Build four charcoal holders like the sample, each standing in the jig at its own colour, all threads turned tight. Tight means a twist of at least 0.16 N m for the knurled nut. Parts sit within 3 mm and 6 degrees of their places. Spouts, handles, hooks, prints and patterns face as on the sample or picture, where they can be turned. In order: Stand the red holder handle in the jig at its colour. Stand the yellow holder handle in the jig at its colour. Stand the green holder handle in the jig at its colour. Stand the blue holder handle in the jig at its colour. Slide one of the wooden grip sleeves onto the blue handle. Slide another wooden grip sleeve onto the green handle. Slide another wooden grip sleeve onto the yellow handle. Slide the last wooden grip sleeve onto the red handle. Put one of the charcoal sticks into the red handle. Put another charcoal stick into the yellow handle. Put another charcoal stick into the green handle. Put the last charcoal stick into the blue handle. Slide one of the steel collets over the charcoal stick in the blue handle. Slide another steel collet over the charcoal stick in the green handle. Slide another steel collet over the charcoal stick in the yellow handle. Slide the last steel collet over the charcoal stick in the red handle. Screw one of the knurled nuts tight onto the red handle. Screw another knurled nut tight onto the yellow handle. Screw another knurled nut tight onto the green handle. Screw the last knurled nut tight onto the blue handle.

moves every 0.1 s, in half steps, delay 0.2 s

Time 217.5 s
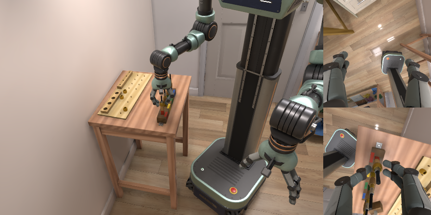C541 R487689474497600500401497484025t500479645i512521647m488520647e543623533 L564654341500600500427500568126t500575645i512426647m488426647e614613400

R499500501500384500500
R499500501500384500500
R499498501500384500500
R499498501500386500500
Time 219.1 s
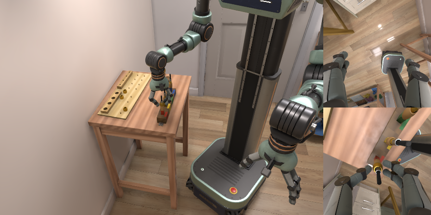C541 R487689474504600502591496541025t500479645i512521647m488520647e538624531 L564654341500600500427500568126t500575645i512426647m488426647e614613400

R501500501500498500500
hold
hold
R500498503500504500500t500504500i500495499m500496500
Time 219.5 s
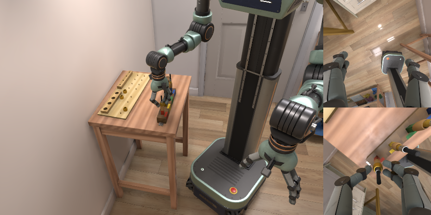C541 R487689474503600502580497559025t500479645i512521647m488520647e539624531 L564654341500600500427500568126t500575645i512426647m488426647e614613400

R500500503500508500500t500505500i500494499m500495500
R501500501500510500500t500505500i500494500m500495500
R500500500500512500500t500505500i500495500m500495500
R500498500500512500500t500499500i500501500m500495500
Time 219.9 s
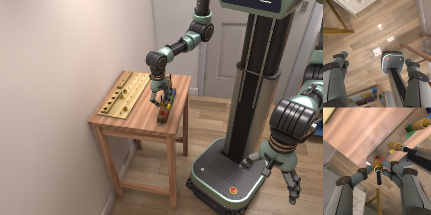C541 R486689474503600502582496557019t500482645i512518646m488518647e539624531 L564654341500600500427500568126t500575645i512426647m488426647e614613400

R500498503500510500500t500511496i500492497m500492497
R500500503500514500500t500523489i500483493m500484493
R500500503500524500500t500525487i500481492m500483492
R500498503500558500500t500521489i500483493m500485493
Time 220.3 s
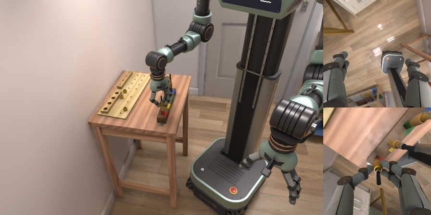C541 R486689474504600502586496550015t500483646i512516647m488515647e538624531 L564654341500600500427500568126t500575645i512426647m488426647e614613400

R500498503500594500500t500521490i500482493m500483493
R500498503499612501500i500481492
R499498504499606501500t500523488i500480491m500481492
R500498503500566500500t500526486i500478490m500479490
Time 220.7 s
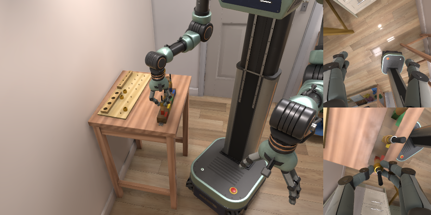C541 R486689474504600501599496510011t500486645i512515646m488514646e538624532 L563654341500600500427500568126t500575645i512426647m488426647e614613400

R501498501500524500500t500527484i500477489m500478489
R501498501500504500500t500528484i500476489
Rm500478489
R501498501500506500500
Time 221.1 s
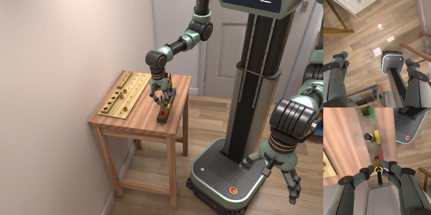C541 R486689474503600498592496460011t500486645i512514646m488513646e538624534 L564654341500600500427500568126t500575645i512426647m488426647e614613400

R501498501500538500500
R500498503500574500500
R501498504500590500500
R501498504500594500500
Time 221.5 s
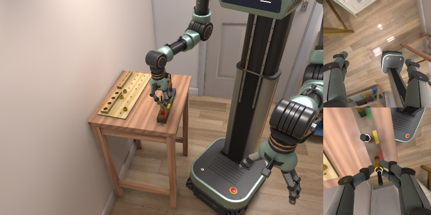C541 R486689474503600498586496449011t500486644i512514646m488513646e538624534 L564654341500600500427500568126t500575645i512426647m488426647e614613400

R501498504500594500500
R503498503500588500500
R501498501500554500500
R501498501
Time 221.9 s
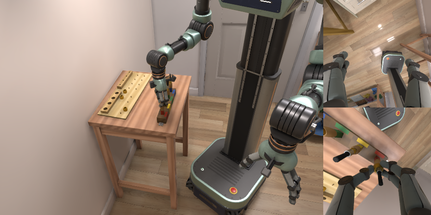C541 R486689475502600497534496406011t500486644i512514646m488513646e539623535 L564654341500600500427500568126t500575645i512426647m488426647e614613400

hold
hold
R501498501500538500500
R503498503500578500500
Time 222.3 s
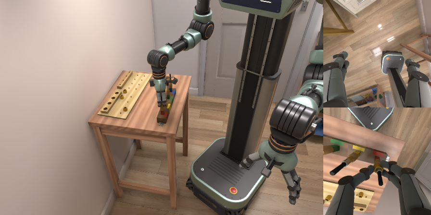C541 R486689475501600496511496401011t500486644i512514646m488513646e539623535 L564654341500600500427500568126t500575645i512426647m488426647e614613400

R503498503501594501500
R503498503501592501500
R504498501500594500500
R504498501500588500500
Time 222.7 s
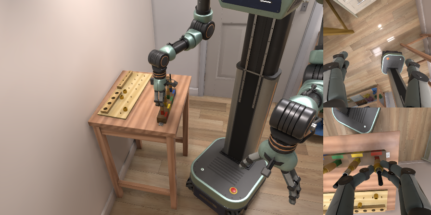C541 R486689475499600496475496403011t500486644i512514646m488513646e541623535 L563654341500600500427500568126t500575645i512426647m488426647e614613400

R501498501500556500500
hold
hold
hold
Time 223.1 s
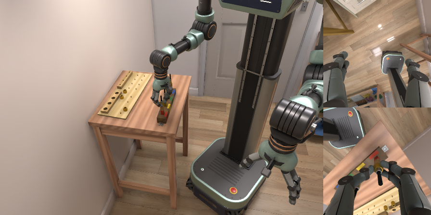C541 R487689475497600498420497440011t500486644i512514646m488513646e542623534 L564654341500600500427500568126t500575645i512426647m488426647e614613400

hold
R501498501500538500500
R503498500500578500500
R503498500500592500500
R503498500500594500500
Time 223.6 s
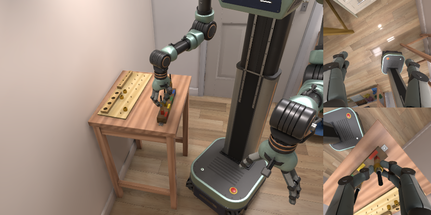C541 R487689475497600498414497450011t500486644i512514646m488513646e542623534 L564654341500600500427500568126t500575645i512426647m488426647e614613400

R503498500500594500500
R501498501500586500500
R501498501500556500500
hold
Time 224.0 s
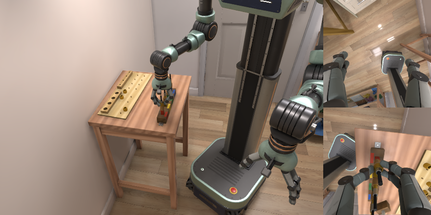C541 R487689474497600501401497517011t500486644i512514646m488513646e543624532 L564654341500600500427500568126t500575645i512426647m488426647e614613400

hold
hold
R500498500500538500500
R500498500500578500500
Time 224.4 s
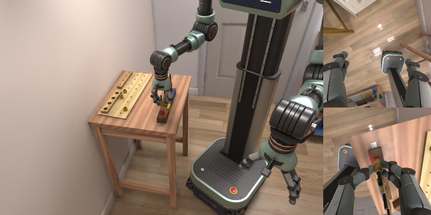C541 R487689474497600502409497540011t500486644i512514646m488513646e543624532 L564654341500600500427500568126t500575645i512426647m488426647e614613400

R500498500500592500500
R500498500500594500500
R500498500500592500500
R500498500500586500500
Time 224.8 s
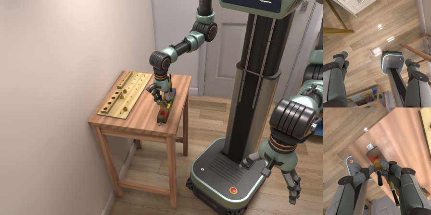C541 R487689474498600503436496577011t500486644i512514646m488513646e543624530 L564654341500600500427500568126t500575645i512426647m488426647e614613400

R500498500500552500500
R501498501500518500500i500475488
hold
R501498501
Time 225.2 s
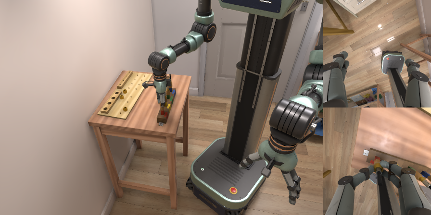C541 R487689474500600504488496599011t500486644i512514646m488513646e541624530 L563654341500600500427500568126t500575645i512426647m488426647e614613400

R501498501500506500500
R500498500500538500500
R499498501500570500500
R499498501500586500500
